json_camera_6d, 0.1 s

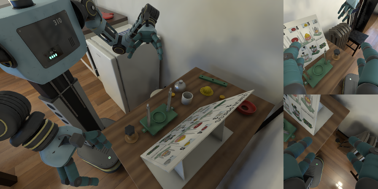R -118 175 341, 56 64 53, -20 73 -66, 69, tips 19 -43 131, 19 42 131, -19 43 131, -19 -42 131. L 12 -168 535, -12 93 -33, -99 -8 13, 112, tips 19 66 131, 19 -66 131, -19 -66 131, -19 66 131. Base. Camera 620, -7 -68 -73
{"right": {"position": [-0.118, 0.175, 0.341], "rotation": [0.806, -0.260, -0.531, -0.200, 0.726, -0.658], "gripper": 0.069, "thumb": [0.019, -0.043, 0.131], "index": [0.019, 0.042, 0.131], "middle": [-0.019, 0.043, 0.131], "ring": [-0.019, -0.042, 0.131]}, "left": {"position": [0.012, -0.168, 0.535], "rotation": [-0.092, -0.345, -0.934, -0.988, -0.082, 0.128], "gripper": 0.112, "thumb": [0.019, 0.066, 0.131], "index": [0.019, -0.066, 0.131], "middle": [-0.019, -0.066, 0.131], "ring": [-0.019, 0.066, 0.131]}, "base": [0.000, 0.000, 0.000]}

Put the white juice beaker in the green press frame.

{"right": {"position": [-0.117, 0.175, 0.341], "rotation": [0.807, -0.258, -0.530, -0.200, 0.726, -0.658], "gripper": 0.069, "thumb": [0.019, -0.043, 0.131], "index": [0.019, 0.043, 0.131], "middle": [-0.019, 0.043, 0.131], "ring": [-0.019, -0.043, 0.131]}, "left": {"position": [0.014, -0.167, 0.535], "rotation": [-0.092, -0.346, -0.934, -0.988, -0.081, 0.128], "gripper": 0.112, "thumb": [0.019, 0.066, 0.131], "index": [0.019, -0.066, 0.131], "middle": [-0.019, -0.066, 0.131], "ring": [-0.019, 0.066, 0.131]}, "base": [0.018, 0.042, -0.127]}
